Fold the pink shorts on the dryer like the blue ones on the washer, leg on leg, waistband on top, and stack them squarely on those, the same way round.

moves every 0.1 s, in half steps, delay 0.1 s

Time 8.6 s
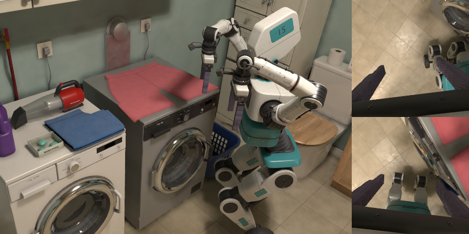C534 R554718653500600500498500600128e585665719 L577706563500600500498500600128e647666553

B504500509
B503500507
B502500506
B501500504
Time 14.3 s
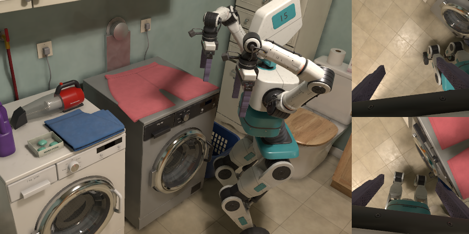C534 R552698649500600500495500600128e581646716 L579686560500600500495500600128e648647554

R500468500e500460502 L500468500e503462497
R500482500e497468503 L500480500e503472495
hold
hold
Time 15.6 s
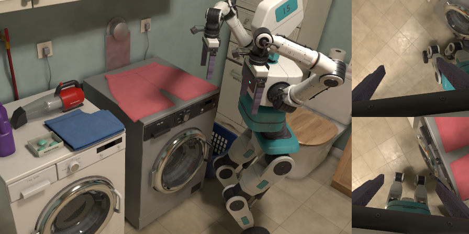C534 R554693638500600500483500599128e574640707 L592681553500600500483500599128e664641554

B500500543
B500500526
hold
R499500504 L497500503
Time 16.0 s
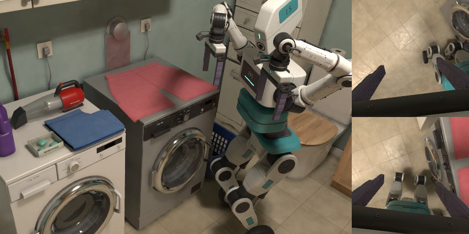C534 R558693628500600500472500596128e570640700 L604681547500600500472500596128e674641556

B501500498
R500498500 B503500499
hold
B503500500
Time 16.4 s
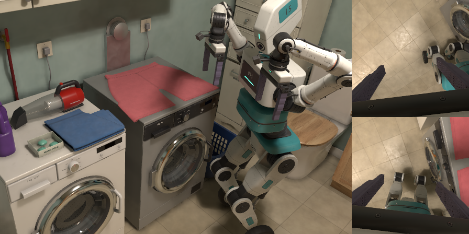C534 R557693628500600500473500596128e569640701 L603681548500600500473500596128e672641556

B504500500
B505500500
B505500500
B505500500
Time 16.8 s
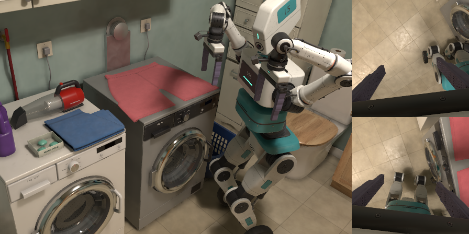C534 R555693628500600500473500596128e567640700 L601681547500600500473500596128e670641556

B505500500
B505500500
B505500500
B497500497
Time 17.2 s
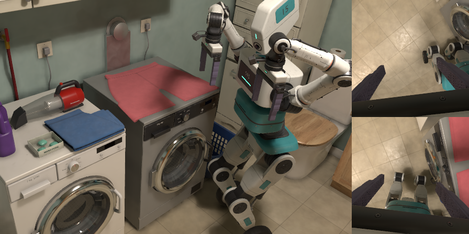C534 R553693627500600500473500596128e566640700 L599681547500600500473500596128e668641555

B489499490
B488499487
hold
hold
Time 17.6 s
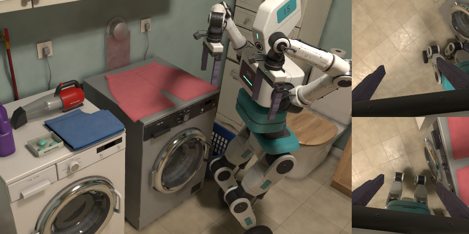C534 R556693631500600500475500597128e570640703 L600681549500600500475500597128e669641556

hold
hold
hold
hold
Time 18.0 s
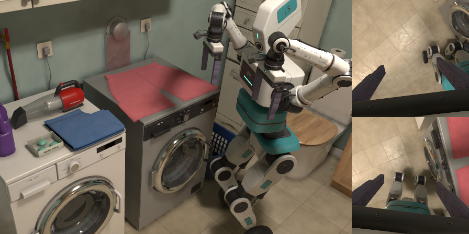C534 R556693630500600500475500597128e570640703 L599681549500600500475500597128e669641555

hold
hold
hold
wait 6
B498500500
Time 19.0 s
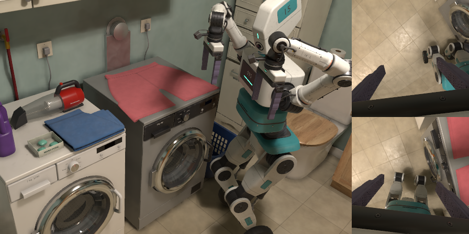C534 R556693630500600500475500597128e570640703 L599681549500600500475500597128e669641555

B496500500
B495500500
B496500500
R498502501 B501500500
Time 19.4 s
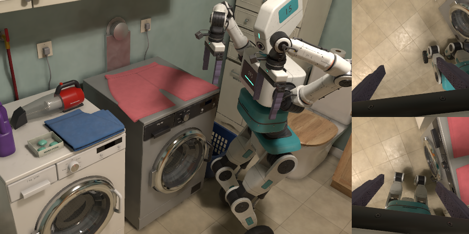C534 R557693631500600500475500597128e572640703 L601681549500600500475500597128e671641556

R484506515500502502500
R466510527501506504497
R460512535500508506500
R459514539500508508494
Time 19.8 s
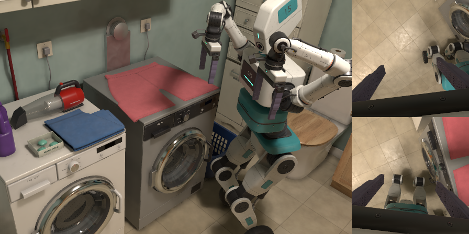C534 R551695636497600500479499598128e570641708 L600681549500600500475500597128e670641556

R454518544500508508500
R449518547500510508492e496502542
R444520550500510508500e497502543
R444520552499510510500
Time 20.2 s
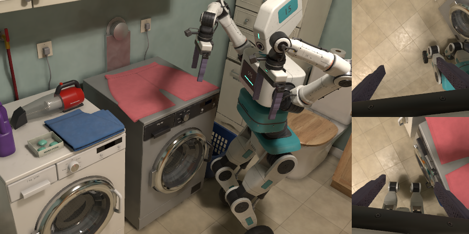C534 R540699646491600500486498599120e568641717 L600681549500600500475500597128e670641556

R441522555499512510500
R436524556499512510495
R433526560501512511500
R433528560501512513497e497510543
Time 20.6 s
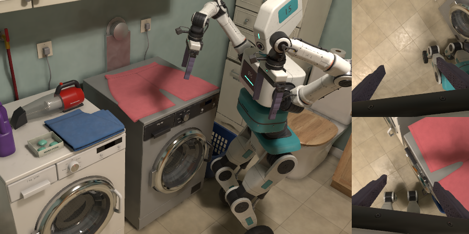C534 R526704659483599501495498600115e566644727 L600681549500600500475500597128e670641556

R432528563499514512500e500510541
R430528565499514512496
R430530565501514513500
R428532566501514513497
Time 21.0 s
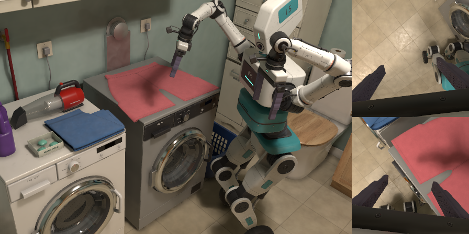C534 R511711673475597503506498600108e565648736 L600681549500600500475500597128e670641556

R428532566501514513500
R428534566500514515497
R427534568500514515500e486536540
R427534568501514513495e482544539
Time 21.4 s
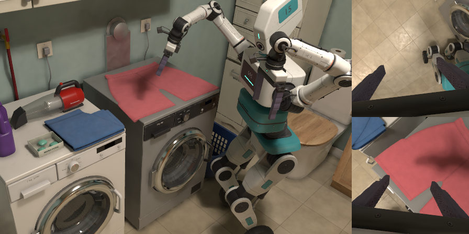C534 R497717686467594506515499599102e563652742 L600681549500600500475500597128e670641556

R427534568501512513500e486540531
R432534563503508513500e486542530
R459520539504504509500e489530518
R486506513
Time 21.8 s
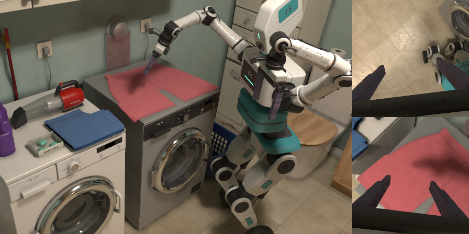C534 R482725701459591510523499597097e559663750 L600681549500600500475500597128e670641556

hold
hold
hold
hold
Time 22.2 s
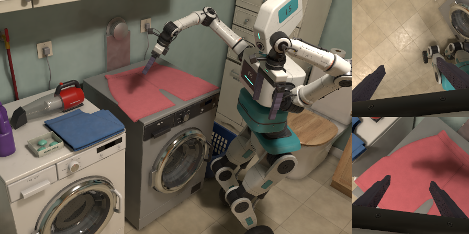C534 R482725701459590511523499597097e559663750 L600681549500600500475500597128e670641556

R470516528500504506494
R441532555503506511489
R430540567503508511500
R432538565503508513495e487542517
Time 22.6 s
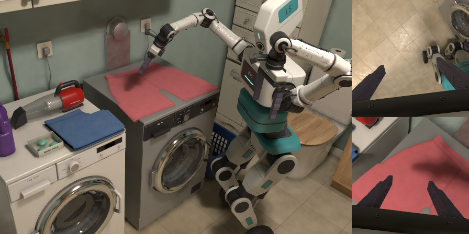C534 R473729708455588513526499597086e558666752 L600681549500600500475500597128e670641556

R435538562505508514500
R437538561505508514495
R438536559505506514500
R440534557503506513496
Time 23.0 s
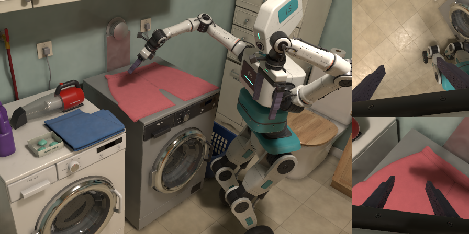C534 R457739724447582519532499595077e555675754 L600681549500600500475500597128e670641556

R445534554503506511500
R448534551503506511496
R449532547503506511500
R451530545503506511500
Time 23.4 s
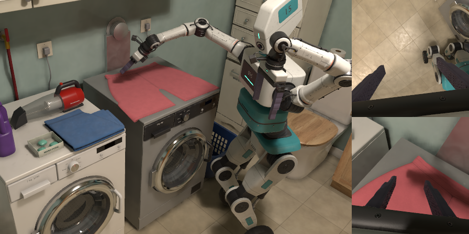C534 R446747736442577524537499593069e552682752 L600681549500600500475500597128e670641556

R456526543504504509500
R462526538502504509495
R465524532502504509500
R470520530502504507500
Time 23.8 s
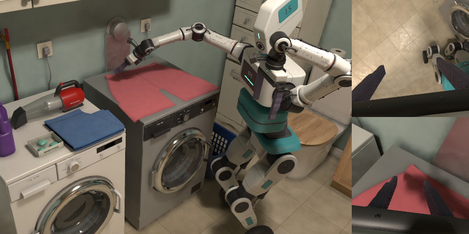C534 R437752744438573528540500592064e549687749 L600681549500600500475500597128e670641556

R481510518
hold
hold
hold
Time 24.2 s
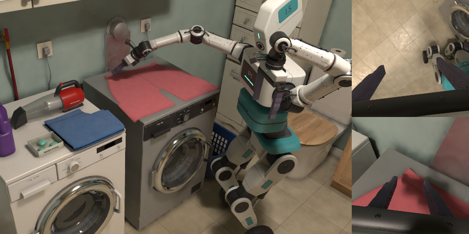C534 R434754746437572529541500591064e548689748 L600681549500600500475500597128e670641556

hold
L499502498
L498504493501500502500
R500500500 L497508489505498505500
L496514483507498506500
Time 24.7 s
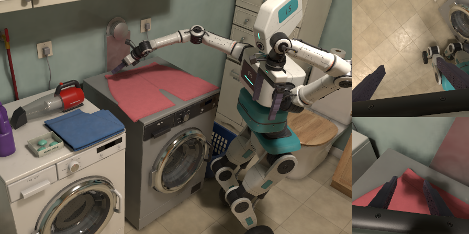C534 R434754747437572529541500591064e548689748 L600682548498600502475498597128e671642554

L494518476506498508500
L489524470508498510500
L486532466510498511500
L485540463513498514500
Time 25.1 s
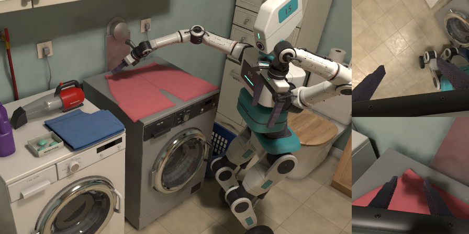C534 R435754747437572529541500591064e548689748 L598688542491599508474490596128e672648548

L479546460513498516500
L475552461515498514500e504562452
L470560464515498514500
L463570466516498517500
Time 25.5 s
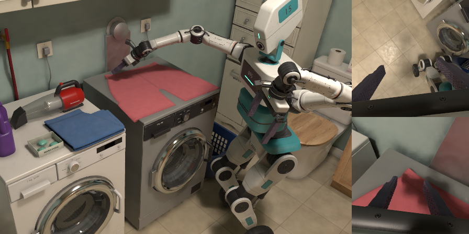C534 R434754747437572529541500591064e548689748 L592699533480596520474476593128e673662538

L457576473516500517500e493582455
L450582479516502517500e485588455
L443588490517502515500e477592459
L435594504517504515500e473592466
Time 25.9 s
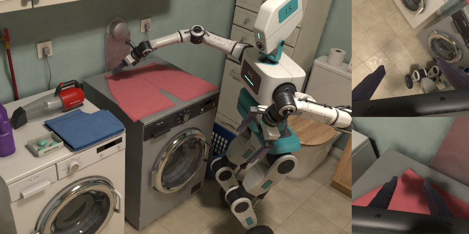C534 R434754746437572529541500591064e548689748 L581717529469589533479460589128e670681528

L426596516517506515500e466594473
L420594531516508517500
L414592546516510517500e449600483
L406586561515510514500e434602492
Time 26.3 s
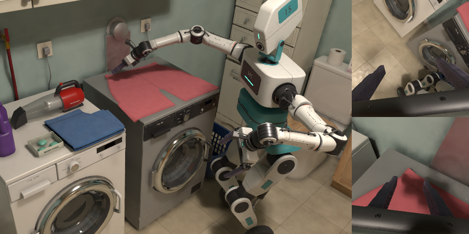C534 R435754746437572529541500591064e548689748 L564738536462580547490446584128e661703523

L394578568517500513500e430592501
L384570568522486510500e432584510
L380562567527476507500e434576516
L382554573530476505500e434574525
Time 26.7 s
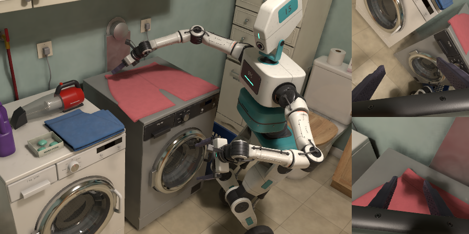C534 R435754746437572529541500591064e548689748 L539754551453568556489432573128e644722525

L386550583530478505500
L393542590528480505500
L399534598526482502500
L408526603525484500500
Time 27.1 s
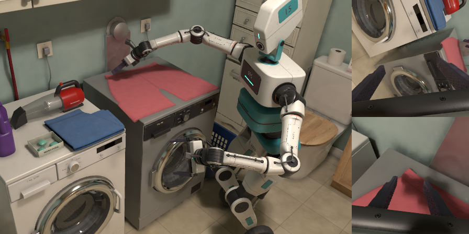C534 R435754746437572529541500591064e548689748 L516764571443554562482418555128e628737534

L418520605522486502500
L427514603522488502500
L435508601522490502500
L444500597518490501500
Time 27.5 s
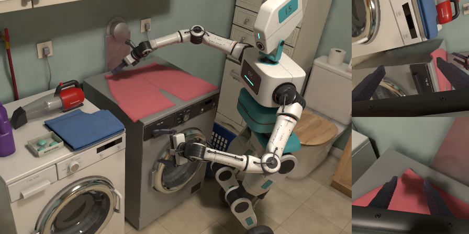C534 R434754746437572529541500591064e548689748 L499767595438543566479410539128e615746545

L454496592516492500500
L462492583516494502500
L469494573514496501500
L476494562510498501500e476506529
